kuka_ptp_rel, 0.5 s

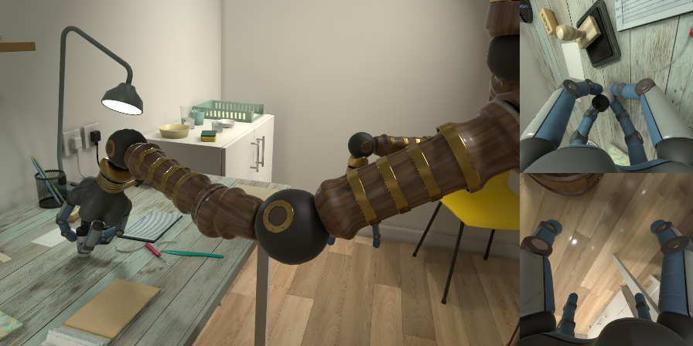R joints 107 53 -116 124 53 -83 37, 434 -395 674, 9 17 -98, 97 -22 6, 195, tips 0 -110 179, 109 0 179, 0 109 179, -109 0 179. L joints 13 55 -48 59 27 -68 65, 991 111 802, 53 -7 -84, -69 -61 -38, 27, tips 0 24 178, 23 1 178, 0 -22 178, -23 0 178. Torso joints 268. Camera 356 839 1275, 26 -91 -32, -96 -29 3

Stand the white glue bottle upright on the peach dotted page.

L: PTP_REL {A1 0.19, A2 0.68, A3 0.57, A4 1.60, A5 0.14, A6 -2.15, A7 0.09}
L: GRIP(12.2)
